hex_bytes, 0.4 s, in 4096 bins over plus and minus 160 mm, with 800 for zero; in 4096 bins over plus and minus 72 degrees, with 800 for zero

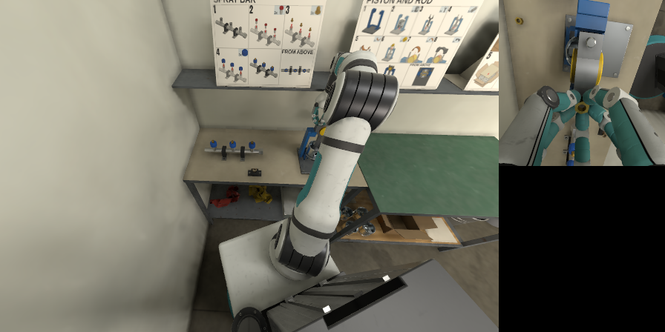R 341 508 661, 0 100 0, -76 0 -65, 15, tips 0 -16 147, 15 -5 147, 9 12 148, -9 13 148, -16 -5 148. Base. Camera 772, 0 80 61, 100 0 0

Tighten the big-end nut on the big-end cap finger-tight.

7FB8018078007FFCC2FFF8008707C476782A7B07A47877B385177A7A88918257B2800800800
